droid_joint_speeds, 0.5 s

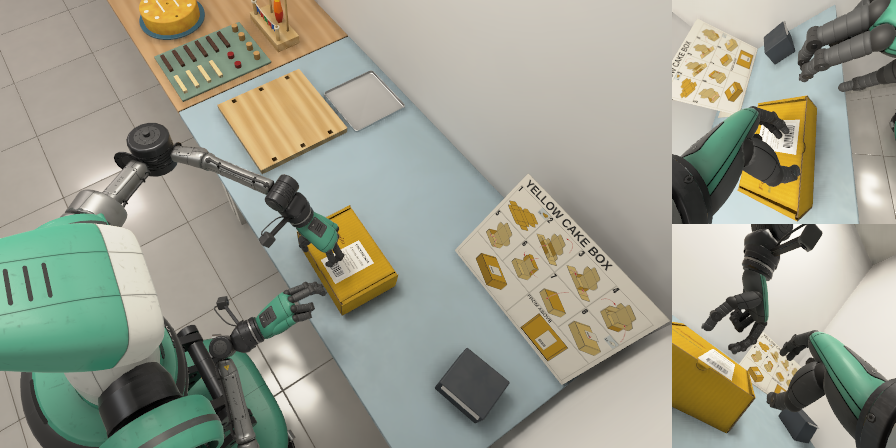R joints 17 31 -65 133 -73 -79 68, 427 -58 916, 84 -18 -51, 52 3 85, 62, tips 15 8 124, 24 85 125, 7 85 125, -10 40 66, -22 39 60. L joints 91 42 -83 105 82 -62 2, 504 42 897, -4 9 -99, -50 86 10, 52, tips 15 -13 124, 24 -80 125, 7 -81 126, -10 -40 66, -22 -39 60. Torso joints 208. Base. Camera 264 -405 1965, 27 40 -88, 83 -56 -1

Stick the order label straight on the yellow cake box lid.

[0.00, 0.00, 0.00, 0.00, 0.00, 0.00, 0.00, 0.36, 0.000, 0.000, 0.000, 0.000, 0.000, 0.000, 0.000, 0.000, 0.000, 0.000, 0.000, 0.000, 0.000, 0.000, 0.000, 0.00, 0.86, 0.16, 0.12, 0.42, 0.09, -0.46, 0.45, 0.000, 0.000, 0.000, 0.000, 0.000, 0.000, 0.000, 0.000, 0.000, 0.000, 0.000, 0.000, 0.000, 0.000, 0.000, -0.001, 0.000, 0.000, 0.000]
